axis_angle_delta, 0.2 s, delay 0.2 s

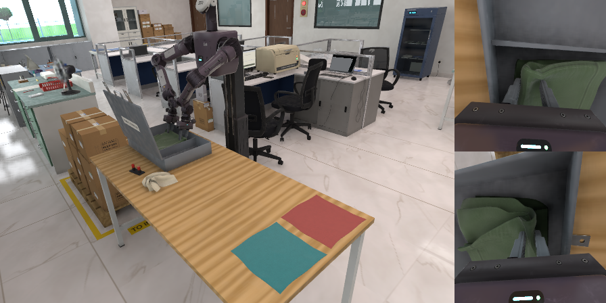R 357 -217 858, 31 0 -95, -95 -2 -31, 18. L 354 -33 857, 30 0 -95, 95 1 30, 37. Base. Camera 1268 1658 1674, -55 -71 -44, -78 63 -5

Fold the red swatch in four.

right position: 0.0 0.1 1.0; rotation: 0.24 0.97 0.00 1.5; gripper: 4.4
left position: 0.0 0.0 1.0; rotation: -0.09 1.00 -0.01 1.6; gripper: 4.2
base: 0.0 0.0 0.0
